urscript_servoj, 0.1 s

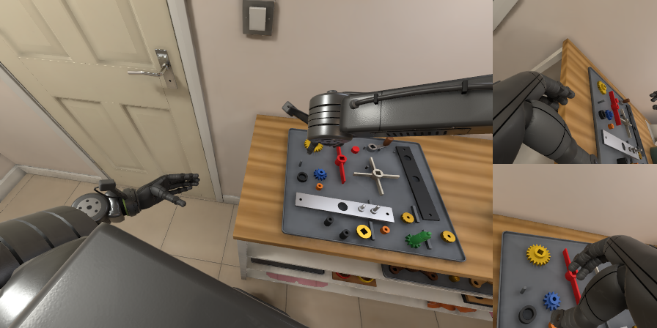R joints 112 10 -120 106 65 -71 129, 515 16 184, 8 14 -99, 92 -38 2, 47, tips 13 10 104, 20 70 105, 5 68 105, -9 34 55, -18 33 50. L joints -43 13 37 128 103 -59 30, 299 266 126, 29 -96 -3, -89 -29 36, 81, tips 13 10 103, 18 -89 104, 3 -90 105, -11 -90 102, -24 -88 86. Torso joints 780. Base. Camera 119 31 590, 54 24 -81, 41 -91 0
servoj([1.9590, 0.1771, -2.0940, 1.8538, 1.1366, -1.2446, 2.2531]) # right
rq_move(107) # right
set_thumb([0.013, 0.010, 0.104]) # right
set_index([0.020, 0.070, 0.105]) # right
set_middle([0.005, 0.068, 0.105]) # right
set_ring([-0.009, 0.034, 0.055]) # right
set_little([-0.018, 0.033, 0.050]) # right
servoj([-0.7552, 0.2196, 0.6381, 2.2326, 1.8026, -1.0298, 0.5230]) # left
rq_move(0) # left
set_thumb([0.013, 0.010, 0.103]) # left
set_index([0.018, -0.089, 0.104]) # left
set_middle([0.003, -0.090, 0.105]) # left
set_ring([-0.011, -0.090, 0.102]) # left
set_little([-0.024, -0.088, 0.086]) # left
set_torso([0.780])
set_base([0.000, 0.000, 0.0000])

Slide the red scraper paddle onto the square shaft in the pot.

servoj([1.9106, 0.2031, -2.1414, 1.7702, 1.0933, -1.2335, 2.3953]) # right
rq_move(127) # right
set_thumb([0.013, 0.014, 0.104]) # right
set_index([0.020, 0.067, 0.105]) # right
set_middle([0.005, 0.065, 0.105]) # right
